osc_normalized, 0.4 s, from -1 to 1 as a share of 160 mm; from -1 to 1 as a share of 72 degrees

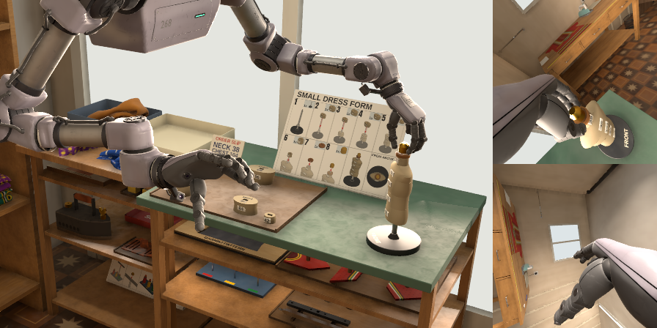R 381 -297 401, 80 -52 -32, 58 49 65, 96, tips 15 -12 123, 26 105 124, 5 106 125, -16 106 122, -40 102 103. L 458 451 287, -1 0 -100, -98 21 1, 33, tips 15 -23 125, 23 -70 126, 5 -71 125, -11 -40 66, -27 -38 59. Base. Camera 938 -1163 896, -47 80 -38, 86 52 2

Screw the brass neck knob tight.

[0.000, 0.000, 0.000, 0.000, 0.000, 0.000, -1.00, 0.000, 0.000, 0.000, 0.000, 0.000, 0.000, 0.000, 0.000, 0.000, 0.000, 0.000, 0.000, 0.000, 0.000, 0.000, -0.001, -0.003, 0.004, 0.001, 0.001, 0.671, 0.32, 0.000, 0.000, 0.000, 0.000, 0.000, 0.000, 0.000, 0.000, 0.000, 0.000, 0.000, 0.000, 0.000, 0.000, 0.000, 0.000, 0.000, 0.000]
